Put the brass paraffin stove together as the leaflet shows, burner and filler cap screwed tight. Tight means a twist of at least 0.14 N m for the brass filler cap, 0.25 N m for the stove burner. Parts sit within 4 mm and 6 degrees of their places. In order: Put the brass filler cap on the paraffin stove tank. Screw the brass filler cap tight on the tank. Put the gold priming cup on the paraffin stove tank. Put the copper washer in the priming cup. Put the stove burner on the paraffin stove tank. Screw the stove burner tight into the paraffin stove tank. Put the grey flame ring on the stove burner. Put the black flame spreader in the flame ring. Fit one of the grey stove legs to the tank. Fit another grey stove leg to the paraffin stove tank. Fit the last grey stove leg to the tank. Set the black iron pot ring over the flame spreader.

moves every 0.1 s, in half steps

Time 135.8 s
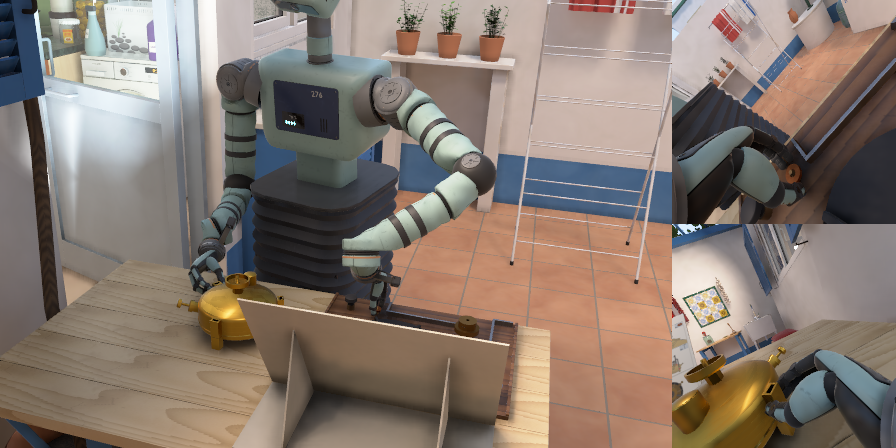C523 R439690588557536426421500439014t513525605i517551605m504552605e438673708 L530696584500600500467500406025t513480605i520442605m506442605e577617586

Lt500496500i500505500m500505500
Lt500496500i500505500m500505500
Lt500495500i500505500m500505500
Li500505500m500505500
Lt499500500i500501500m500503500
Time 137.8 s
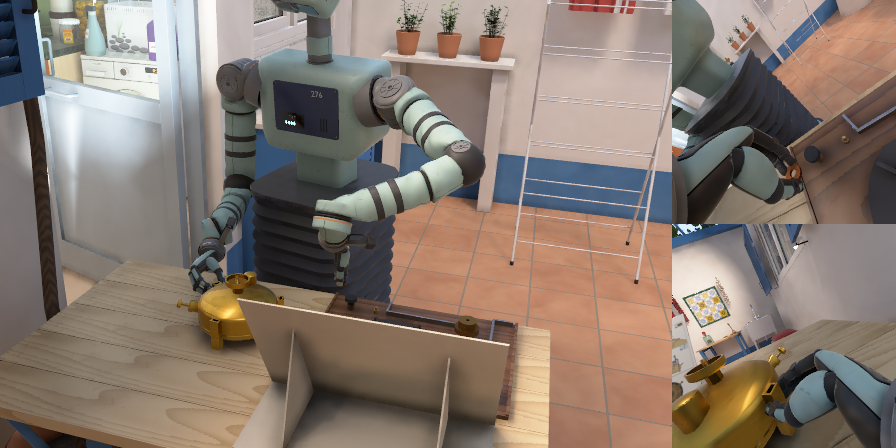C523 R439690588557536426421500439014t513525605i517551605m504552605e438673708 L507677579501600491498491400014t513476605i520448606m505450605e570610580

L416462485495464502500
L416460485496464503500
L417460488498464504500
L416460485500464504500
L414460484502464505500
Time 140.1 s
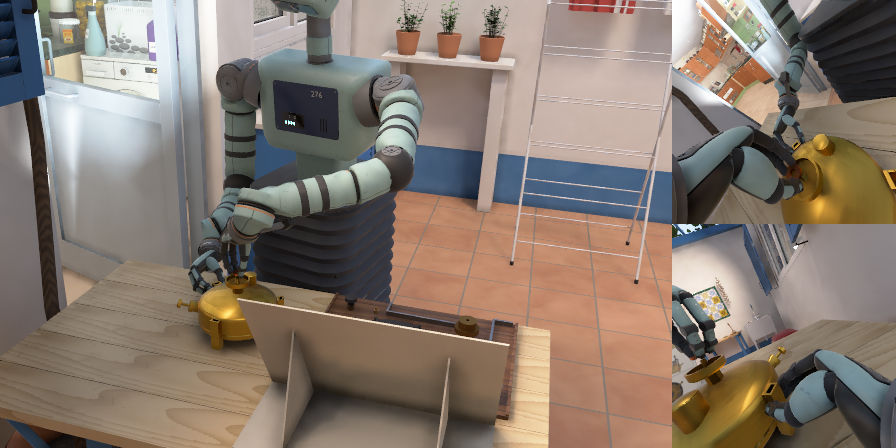C523 R439690588557536426421500439014t513525605i517551605m504552605e438673708 L454668569500600501565501424014t513476605i520448606m505450605e533612576

L501508503
L501506503
L501506503
L501504503
L500502500
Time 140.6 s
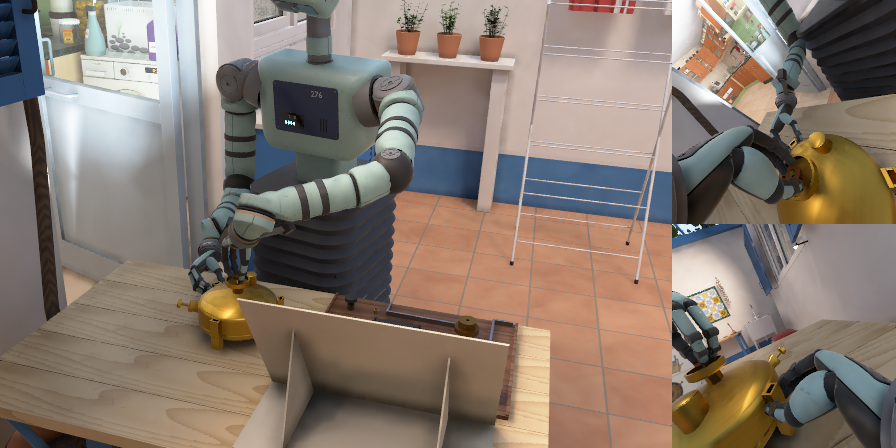C523 R439690588557536426421500439014t513525605i517551605m504552605e438673708 L454671569500600501565501424014t513476605i520448606m505450605e533614576

hold
L501498503
hold
hold
Lt500494499i500504499m500501500
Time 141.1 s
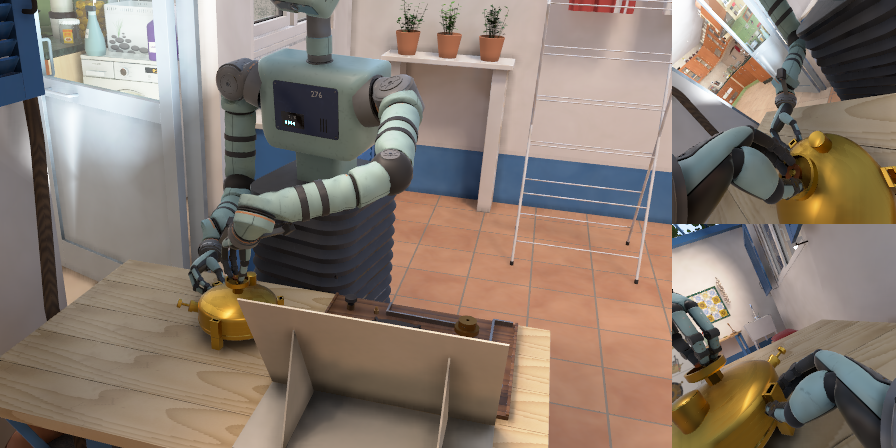C523 R439690588557536426421500439014t513525605i517551605m504552605e438673708 L454671569500600501565500424014t513476605i520448606m505450605e533614577

Lt500498500i500501500
Lt500501500i500499500m500499500
Lt500501500i500498500
Lt500501500m500499500
hold
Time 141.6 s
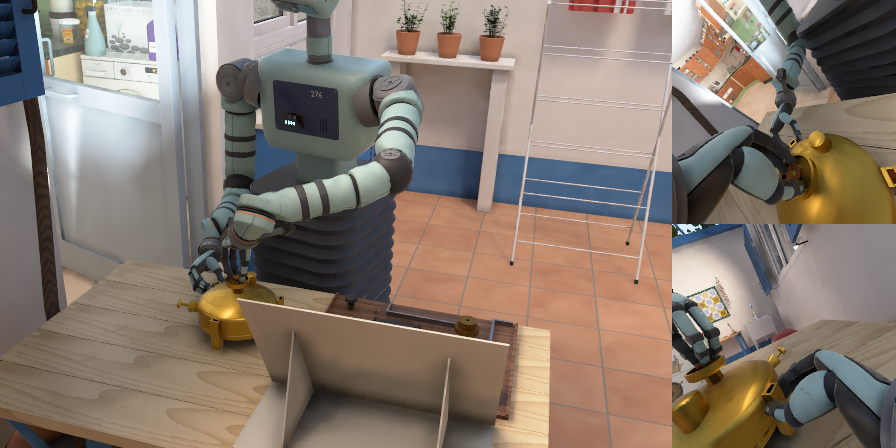C523 R439690588557536426421500439014t513525605i517551605m504552605e438673708 L454671569500600501565500424018t513477605i520446606m505448606e533614577

hold
L501494503t500499500m500498500
L501490503
L499482502
L499472502
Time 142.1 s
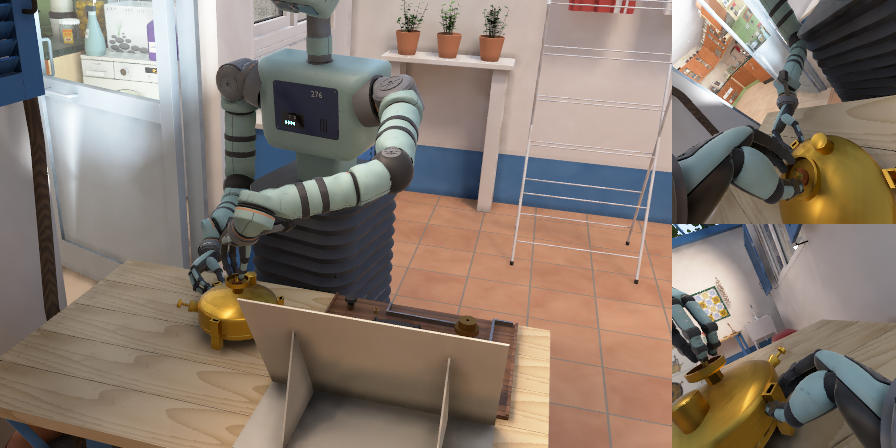C523 R439690588557536426421500439014t513525605i517551605m504552605e438673708 L454668569500600501565500424018t513477605i520445606m505446606e533613576

L501466503
L502464501t500499500
L502466501
L501474503
L501486503
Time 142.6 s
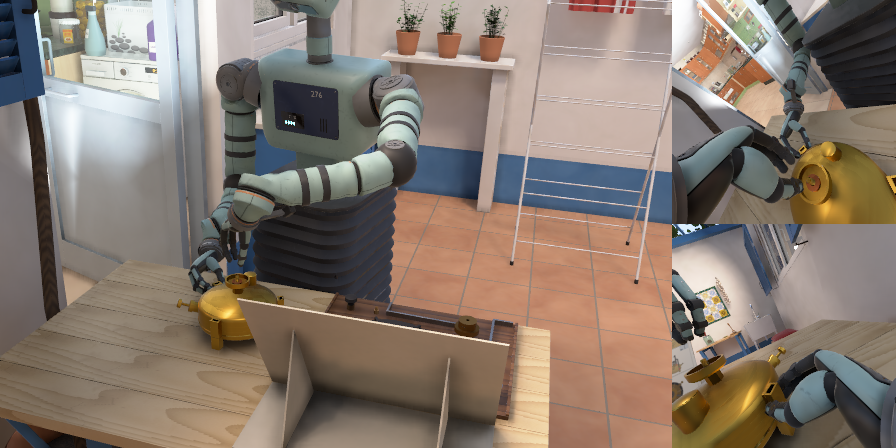C523 R439690588557536426421500439014t513525605i517551605m504552605e438672708 L454661569500600500565500424017t513476605i520445606m505446606e534609575

hold
hold
L501496503500498500500t500499500i500501500m501501500
L513496502500492500500t500505500i500496500m501495500
L530496499500484500500t500510500i500490500m500489500
L550494498500470500500t500515499i500485499m500484499
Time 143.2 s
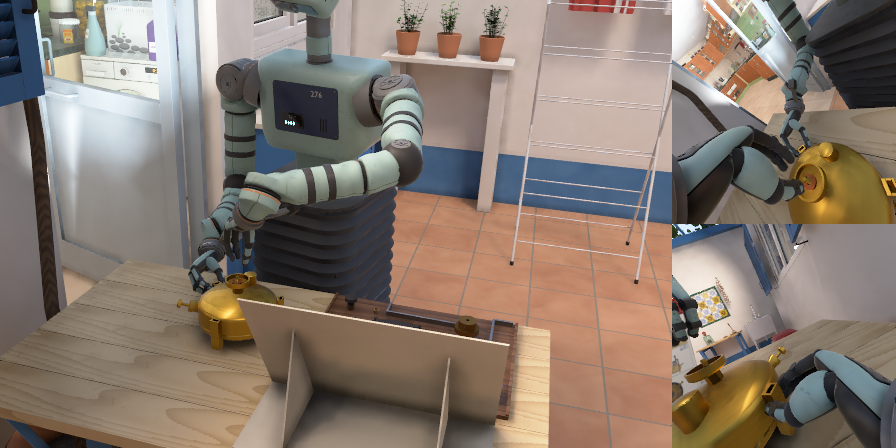C523 R439690588557536426421500439014t513525605i517551605m504552605e438673708 L457661568500600501570500429025t513479605i520442606m506442606e539608575

L569494496500458500500t500518499i500483499m500483499e599478502
L585494495500450500500t500517500i500484500m500484500e611474510
L589492495500446500500t500512500i500489500e610474521
L591492496502446501500e606470530
L591494496502446501500e600464536
